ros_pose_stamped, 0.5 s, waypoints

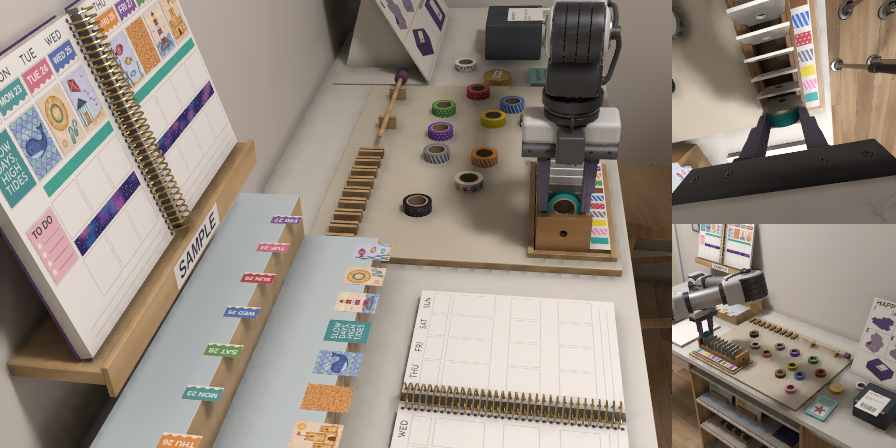R 550 174 87, 0 -3 -100, -99 -17 0, 40. Camera 442 1105 647, 35 -77 -53, -93 -37 -8
pose: {position: {x: 0.5504, y: 0.1738, z: 0.0870}, orientation: {x: 0.765, y: -0.644, z: 0.010, w: 0.009}}
gripper: {position: 0.0404}

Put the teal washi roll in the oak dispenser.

pose: {position: {x: 0.5502, y: 0.1705, z: 0.0828}, orientation: {x: 0.765, y: -0.645, z: -0.003, w: -0.002}}
gripper: {position: 0.0389}
